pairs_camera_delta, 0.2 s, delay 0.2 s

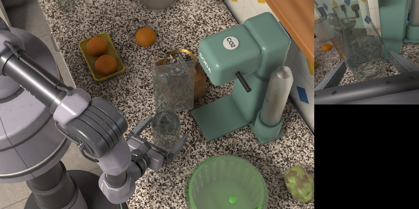R 27 73 1533, 50 -52 69, 85 43 -29, 110. Camera 1479, -5 -49 -87

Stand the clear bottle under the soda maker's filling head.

position x=+2 y=-4 z=+4 rotation rx=+0.0 ry=+0.2 rz=+0.1 grip=-31
